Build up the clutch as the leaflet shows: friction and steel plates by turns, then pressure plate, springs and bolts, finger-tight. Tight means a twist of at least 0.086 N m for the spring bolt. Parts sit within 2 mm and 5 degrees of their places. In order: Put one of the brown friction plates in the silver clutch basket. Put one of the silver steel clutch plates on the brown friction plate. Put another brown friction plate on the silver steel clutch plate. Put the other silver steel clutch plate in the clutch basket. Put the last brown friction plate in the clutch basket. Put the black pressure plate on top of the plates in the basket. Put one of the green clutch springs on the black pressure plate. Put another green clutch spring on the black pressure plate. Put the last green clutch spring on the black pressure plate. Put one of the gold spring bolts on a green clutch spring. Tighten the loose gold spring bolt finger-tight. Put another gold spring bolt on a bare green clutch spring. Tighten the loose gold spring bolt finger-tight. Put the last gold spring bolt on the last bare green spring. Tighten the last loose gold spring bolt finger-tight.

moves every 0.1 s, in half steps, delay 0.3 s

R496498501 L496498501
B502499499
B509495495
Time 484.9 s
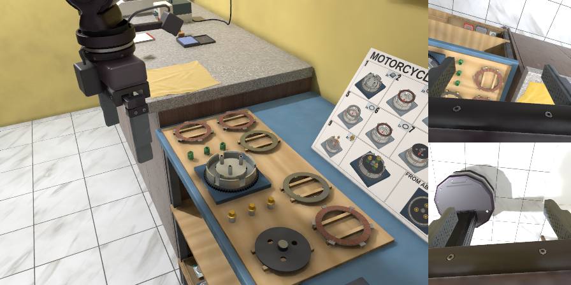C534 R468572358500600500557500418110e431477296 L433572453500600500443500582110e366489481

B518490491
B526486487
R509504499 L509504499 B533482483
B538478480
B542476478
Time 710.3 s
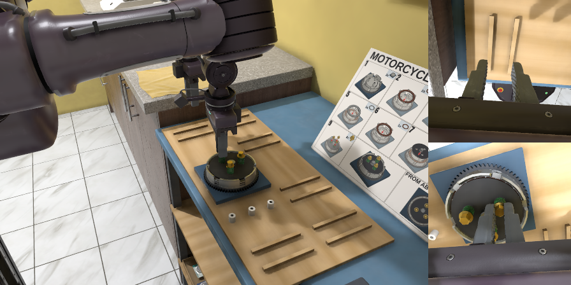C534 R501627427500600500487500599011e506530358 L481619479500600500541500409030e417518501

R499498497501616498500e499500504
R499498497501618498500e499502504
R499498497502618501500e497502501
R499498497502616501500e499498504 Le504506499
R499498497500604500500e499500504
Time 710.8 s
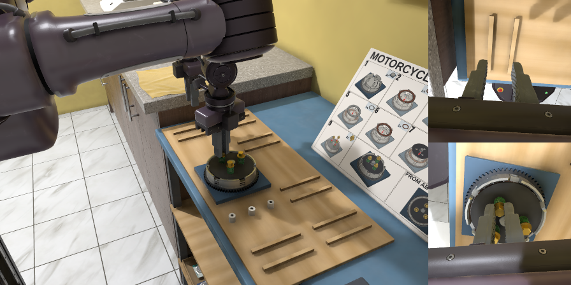C534 R501627427500600500584500555011e506530358 L481619479500600500541500409030e417518501

R498498499500586500500
R499498497500574500500e499500504
R499498497502570501500
R498498499502570501500e501512498
R498498499500570500500
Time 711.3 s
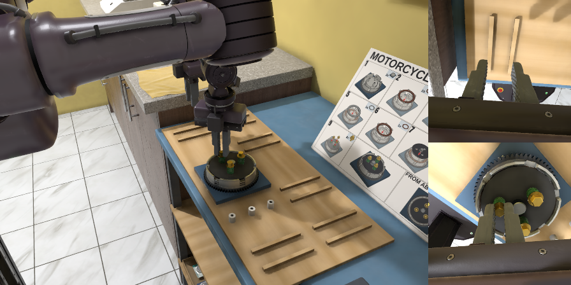C534 R501627427500600500595500468011e506531358 L481619479500600500541500409030e416519501

R498498499500554500500
R499498497502526501500
R499498497502508501500
hold
hold
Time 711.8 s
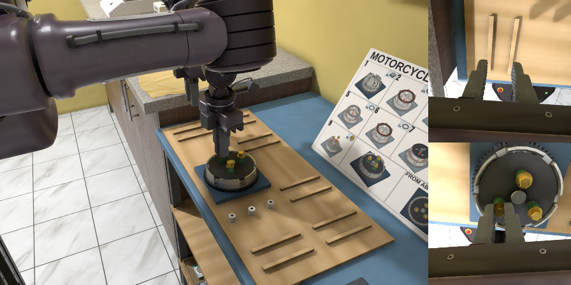C534 R501627427500600500558500418011e506533358 L481619479500600500541500409030e417519501

R499498497501502498513
hold
hold
hold
hold
R499500497
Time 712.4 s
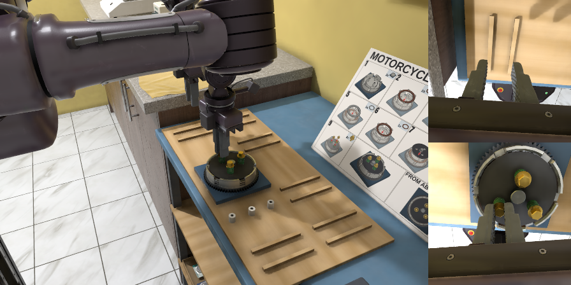C534 R501627427500600500556500417018e506534357 L481619479500600500541500409030e417519501

R499494497
R499486497
R499478497e499482502
R499474497e499474502
R497478497e499480502
hold
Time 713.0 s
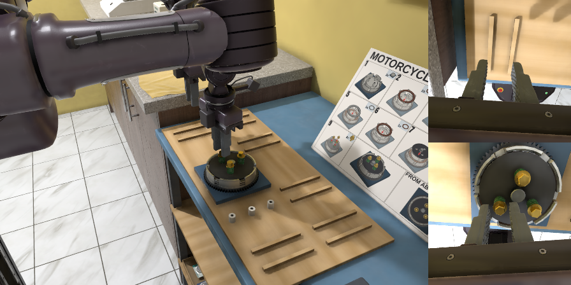C534 R501626427500600500556500417024e506533357 L481619479500600500541500409030e417519501

hold
hold
R499498497
R504496489500500500540 L499498497500500500540
R509492474500500500540 L499498497500500500540
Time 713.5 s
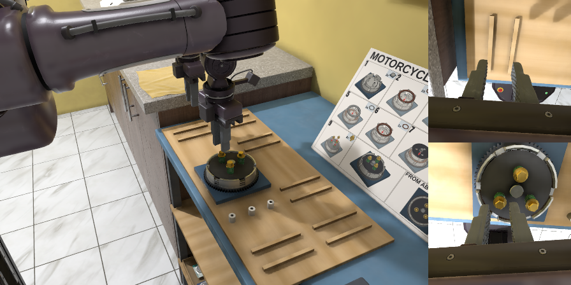C534 R501622427500600500556500417024e506529357 L481619479500600500541500409030e417518501

R521486452500500500540e512480460 L499498497502500501540
R531482431500500500540e513462441 L499498496502500501540
R539478416500500500540e512470430 L499498496501500498540
R540478412499500502540e511480417 L497496497501500498540
R542476413500500500540e506482419 L498496499500500500540
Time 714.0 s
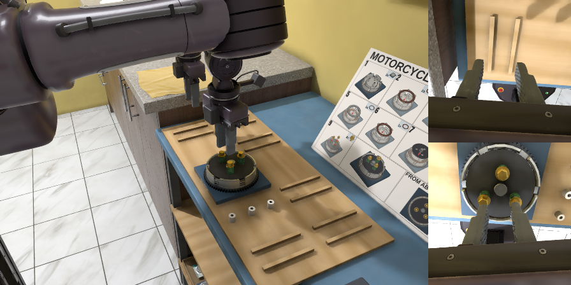C534 R504621421500600500556500417028e508527352 L481619480500600500541500409040e417518501

R541478410500500500540e501488422 L498500499500500500540
R541476410500500500540e495486420 L499498497500500500500
R541478410500500500536e490488422
R542478413e487492429 L499498497
R542476413e482486436
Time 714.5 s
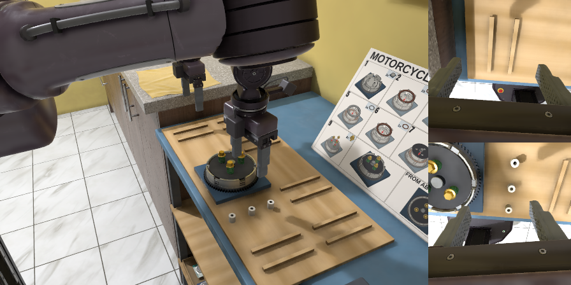C534 R515615398500600500556500417074e510520329 L481619480500600500541500409094e417518501

R538478418e479478446
R532482429e481484457
R525484443e486490469
R518488462
R510494478
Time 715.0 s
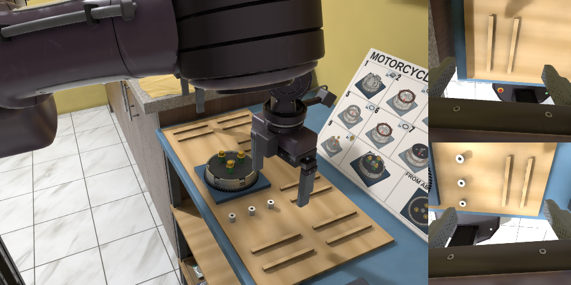C534 R527609374500600501556500417110e505515307 L481619479500600500541500409110e417518501

hold
hold
hold
R496498499
hold
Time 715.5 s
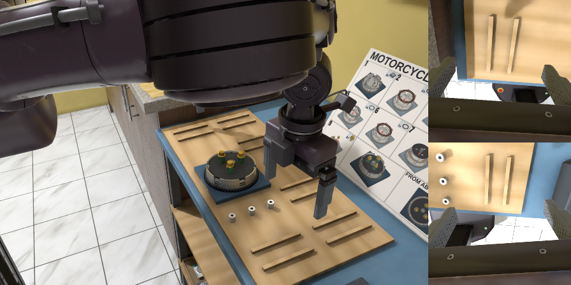C534 R532607365500600500556500417110e502514301 L481619479500600500541500409110e417518501

L497498501
hold
hold
hold
hold
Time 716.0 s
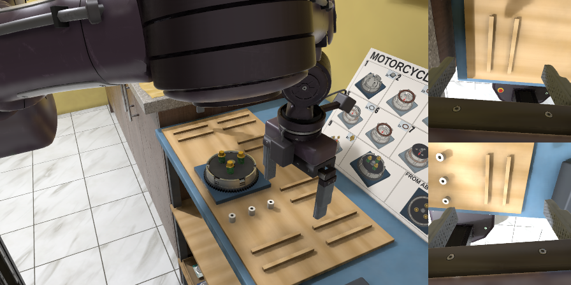C534 R532607365500600500556500417110e502514301 L481619479500600500541500409110e417518501

hold
hold
hold
hold
hold
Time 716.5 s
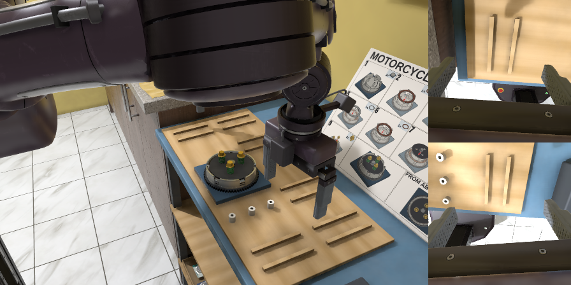C534 R532607365500600500556500417110e502514301 L481619479500600500541500409110e417518501

hold
hold
hold
hold
hold
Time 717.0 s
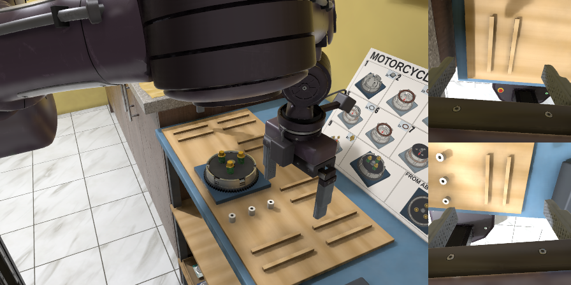C534 R532607365500600500556500417110e502514301 L481619479500600500541500409110e417518501

done
